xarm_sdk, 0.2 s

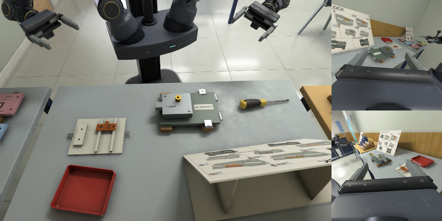R 301 -393 233, 80 60 -10, 60 -80 -4, 110. L 469 231 209, 43 -90 -7, -88 -43 19, 110. Base. Camera 948 -263 582, -55 20 -82, 36 93 -2
right.set_servo_cartesian([300.8, -392.9, 233.1, -158.9, -83.9, 15.7])
right.set_gripper_position(850)
left.set_servo_cartesian([468.9, 230.5, 209.1, 109.3, -78.1, 6.5])
left.set_gripper_position(850)
base.move(0.0, 0.0, 0.0)

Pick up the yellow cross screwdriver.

right.set_servo_cartesian([303.1, -394.2, 231.8, -157.3, -83.8, 14.3])
left.set_servo_cartesian([471.1, 229.0, 208.1, 109.9, -78.0, 6.0])
base.move(38.1, -25.4, -1.9)
